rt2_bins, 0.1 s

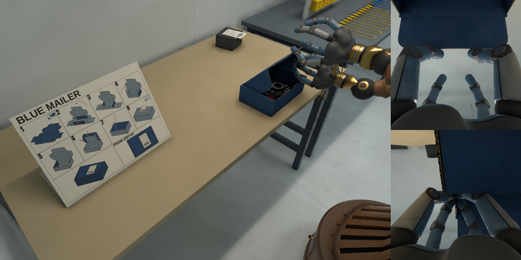R 682 -87 127, 100 2 -2, 0 69 72, 2, tips 0 -11 178, 11 0 177, 1 11 178, -10 -1 178. L 630 30 300, 100 4 -3, -5 71 -70, 77, tips 0 49 179, 48 -1 178, 0 -48 179, -48 0 179. Base. Camera 177 976 748, 54 -50 -68, -68 -73 -1

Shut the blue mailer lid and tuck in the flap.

0 128 128 128 128 128 128 255 128 128 128 128 128 128 128 128 128 128 128 128 128 128 128 128 128 128 154 128 128 128 128 129 129 128 128 128 128 128 128 128 128 128
